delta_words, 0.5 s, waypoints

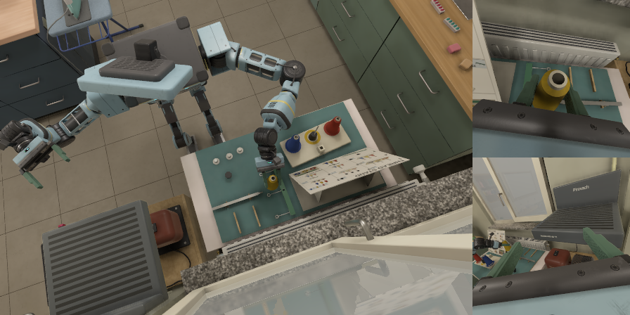R -681 819 217, 75 7 -66, -66 2 -75, 110. L 71 1104 224, 14 63 -77, -98 0 -18, 45. Base. Camera 2037, -7 95 29, 100 7 0

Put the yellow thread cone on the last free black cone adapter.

R right 0 L right 126 up 57 away 144 ccw 15 close 10 B500500500
